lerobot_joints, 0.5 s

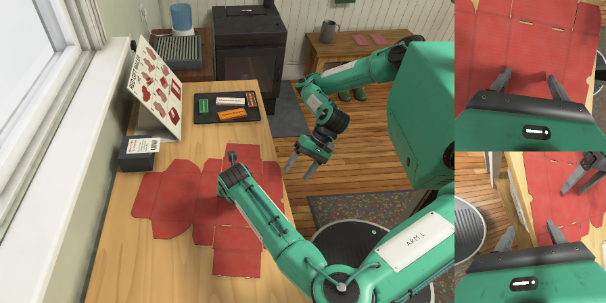R joints 45 32 -74 138 26 -89 174, 427 -22 60, 46 35 -81, 87 0 50, 70. L joints 75 35 -89 93 91 -62 144, 624 68 30, -1 -42 -91, -100 1 0, 80. Torso joints 662. Base. Camera 604 674 836, 6 -71 -70, -100 -7 -1
{"right_j1.pos": 45.2, "right_j2.pos": 32.2, "right_j3.pos": -74.0, "right_j4.pos": 138.5, "right_j5.pos": 25.9, "right_j6.pos": -88.9, "right_j7.pos": 174.0, "right_grip.pos": 64, "left_j1.pos": 75.1, "left_j2.pos": 34.7, "left_j3.pos": -88.8, "left_j4.pos": 93.3, "left_j5.pos": 90.9, "left_j6.pos": -62.0, "left_j7.pos": 144.2, "left_grip.pos": 73, "t1.pos": 661.6, "forward.pos": 0.0, "left.pos": 0.0, "turn_left.pos": 0.0}

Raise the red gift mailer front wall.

{"right_j1.pos": 45.2, "right_j2.pos": 32.2, "right_j3.pos": -74.0, "right_j4.pos": 138.4, "right_j5.pos": 26.0, "right_j6.pos": -88.8, "right_j7.pos": 173.9, "right_grip.pos": 64, "left_j1.pos": 73.6, "left_j2.pos": 34.8, "left_j3.pos": -90.3, "left_j4.pos": 94.8, "left_j5.pos": 88.6, "left_j6.pos": -59.7, "left_j7.pos": 145.8, "left_grip.pos": 73, "t1.pos": 661.4, "forward.pos": 0.0, "left.pos": -0.1, "turn_left.pos": 0.0}
